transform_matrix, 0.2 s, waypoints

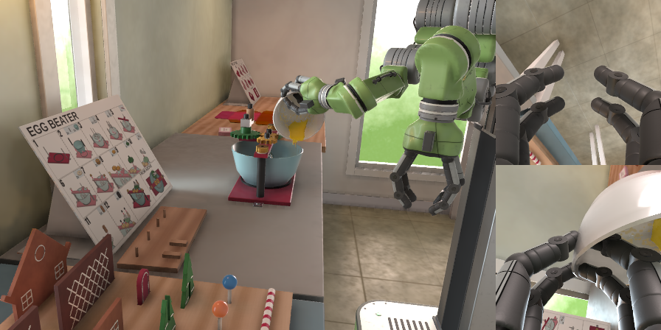R 514 109 1097, 64 -76 -11, -39 -20 -90, 0, tips 19 -4 145, 18 10 144, -18 6 144, -18 -7 146. L 243 555 984, 0 0 -100, -91 41 0, 29, tips 19 22 147, 18 -22 147, -18 -22 147, -18 22 146. Base. Camera 451 1302 1269, 14 -94 -31, -99 -16 3
right matrix: -0.661 -0.389 0.642 0.514 -0.619 -0.201 -0.759 0.109 0.425 -0.899 -0.108 1.097; gripper: 0.000; thumb: 0.019 -0.004 0.145; index: 0.018 0.010 0.144; middle: -0.018 0.006 0.144; ring: -0.018 -0.007 0.146
left matrix: -0.413 -0.911 -0.003 0.243 -0.911 0.413 -0.003 0.555 0.004 0.002 -1.000 0.984; gripper: 0.029; thumb: 0.019 0.022 0.147; index: 0.018 -0.022 0.147; middle: -0.018 -0.022 0.147; ring: -0.018 0.022 0.146
base: 0.000 0.000 0.000

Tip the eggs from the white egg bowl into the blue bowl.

right matrix: -0.661 -0.388 0.642 0.514 -0.608 -0.224 -0.762 0.112 0.439 -0.894 -0.087 1.096; thumb: 0.018 0.018 0.132; index: 0.019 -0.026 0.119; middle: -0.017 -0.031 0.115; ring: -0.017 0.028 0.122
left matrix: -0.413 -0.911 -0.003 0.243 -0.911 0.413 -0.003 0.555 0.004 0.001 -1.000 0.984; index: 0.018 -0.021 0.147; middle: -0.018 -0.021 0.146
